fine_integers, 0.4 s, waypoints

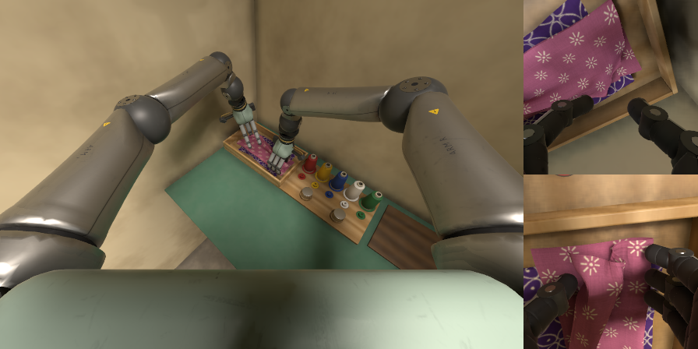R 598 -85 837, -4 5 -100, -74 66 7, 59, tips 0 -39 145, 23 38 147, 0 38 147, -23 38 147. L 750 59 915, 27 -17 -95, 93 30 21, 30, tips 0 24 145, 23 -103 129, 0 -23 147, -23 -103 129. Base. Head 0 56. Camera 125 0 1460, 56 0 -83, 0 -100 0
59756,-8515,83742,12747,-28494,-1024,5929,0,-3917,14489,2303,3760,14656,0,3781,14680,-2303,3772,14658,75047,5941,91524,16917,22562,308,2972,0,2443,14508,2303,-10288,12897,0,-2300,14707,-2303,-10300,12886,0,0,0,8,9769

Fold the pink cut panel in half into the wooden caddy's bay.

59960,-8686,83737,12700,-28392,-1387,4684,0,-3307,14491,2303,3127,14657,0,3140,14683,-2303,3131,14660,75062,5951,91510,16916,22564,307,2998,0,2458,14503,2303,-10287,12915,0,-2311,14701,-2303,-10297,12901,-4,13,0,6,9770
